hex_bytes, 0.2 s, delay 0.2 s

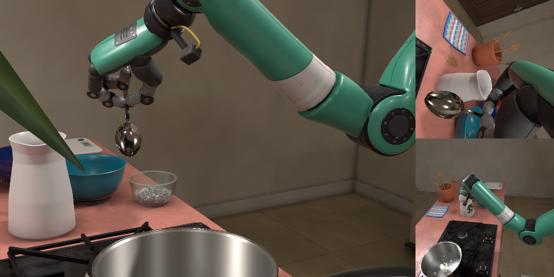R -136 173 945, 0 80 60, -100 1 0, 0, tips 24 46 133, 28 65 135, 9 54 88. Camera 425, 0 24 97, 100 -2 0

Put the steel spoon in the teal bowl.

6818D698B83A88881BFFF800800800800800800800800800
